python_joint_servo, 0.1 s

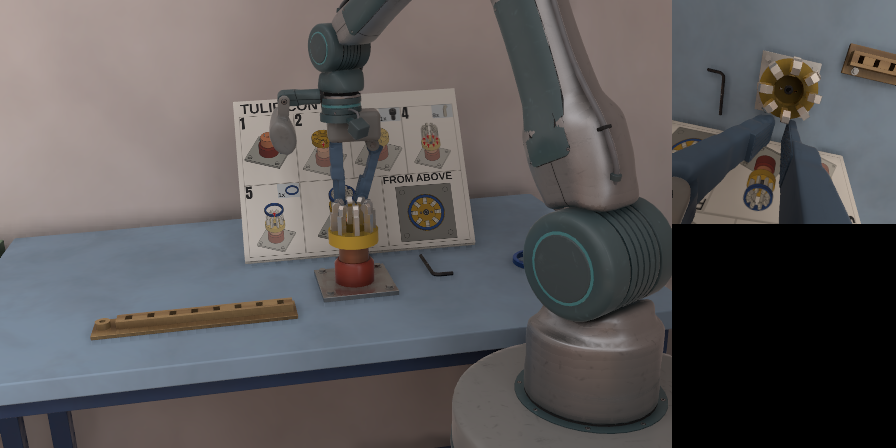R joints -25 18 105 1 58 30, 478 212 128, -3 1 -100, 10 100 0, 14. Torso joints 69. Camera -712 408 491, 94 -14 -32, -16 -99 -4
arm.servo_j([-0.433, 0.313, 1.833, 0.020, 1.018, 0.518])
arm.gripper.move(0.014)
torso.move(0.069)

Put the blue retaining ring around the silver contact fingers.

arm.servo_j([-0.433, 0.279, 1.777, 0.019, 1.106, 0.520])
